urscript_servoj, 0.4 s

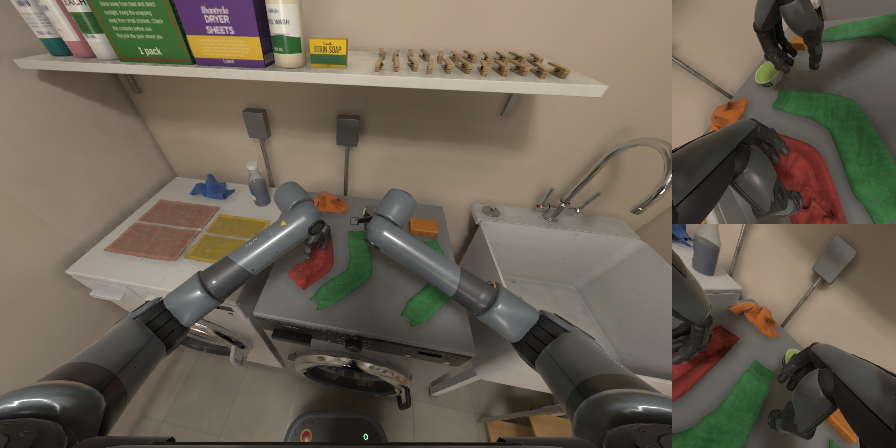R joints 31 36 -43 108 19 -79 54, 599 -109 958, 0 1 -100, 100 2 0, 37, tips 16 20 123, 26 74 125, 6 74 125, -15 74 121. L joints 36 28 -41 101 39 -88 23, 554 64 927, -27 15 -95, -81 49 31, 51, tips 17 -13 123, 27 -80 125, 6 -81 124, -16 -81 121. Torso joints 721. Base. Head 0 46. Camera 131 0 1477, 70 0 -72, 0 -100 0
servoj([0.5463, 0.6283, -0.7440, 1.8853, 0.3380, -1.3823, 0.9436]) # right
rq_move(155) # right
set_thumb([0.016, 0.020, 0.123]) # right
set_index([0.026, 0.074, 0.125]) # right
set_middle([0.006, 0.074, 0.125]) # right
set_ring([-0.015, 0.074, 0.121]) # right
servoj([0.6264, 0.4914, -0.7201, 1.7573, 0.6864, -1.5282, 0.3934]) # left
rq_move(119) # left
set_thumb([0.017, -0.013, 0.123]) # left
set_index([0.027, -0.080, 0.125]) # left
set_middle([0.006, -0.081, 0.124]) # left
set_ring([-0.016, -0.081, 0.121]) # left
set_torso([0.721])
set_base([0.000, 0.000, 0.0000])
set_head([0.0011, 0.7985])

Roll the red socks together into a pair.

servoj([0.5465, 0.6282, -0.7445, 1.8855, 0.3371, -1.3828, 0.9440]) # right
set_thumb([0.016, 0.020, 0.124]) # right
set_index([0.026, 0.073, 0.124]) # right
set_middle([0.006, 0.073, 0.125]) # right
servoj([0.4505, 0.5877, -0.6741, 1.9678, 0.5941, -1.3424, 0.3532]) # left
rq_move(118) # left
set_index([0.027, -0.081, 0.125]) # left
set_base([0.000, 0.000, -0.0001])
